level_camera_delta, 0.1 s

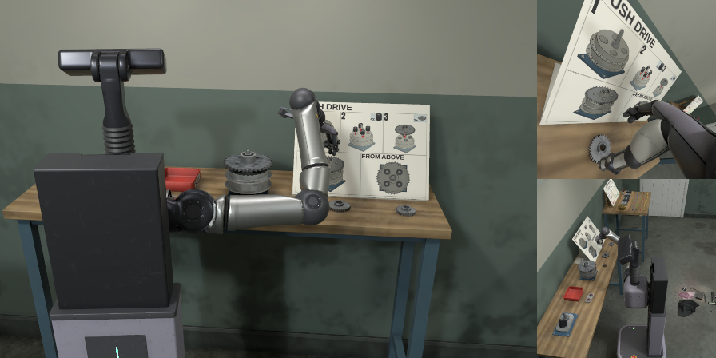R 160 530 1420, -1 100 0, 79 0 62, 67, tips 13 -1 105, 20 79 106, 6 79 105, -9 34 55. Base. Camera 1515, 0 39 92, 100 -1 0

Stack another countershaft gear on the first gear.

R567524487500510499501t500500500i500500500m500499500r500500500 B500500500
